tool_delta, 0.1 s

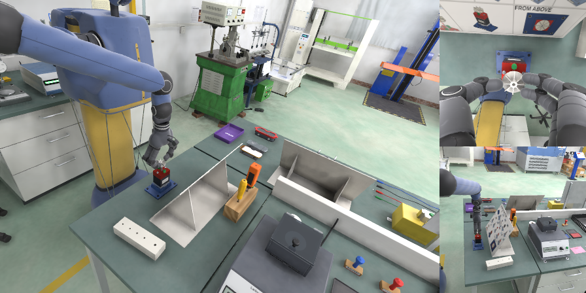R -160 672 796, -1 100 0, -57 0 -82, 32, tips 0 -29 159, 15 26 160, -15 25 160. Base. Camera 826, 9 57 82, 99 -15 0

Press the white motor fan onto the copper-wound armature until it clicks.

R508501504500500500485t500510495i500491496m500492496 B500500500
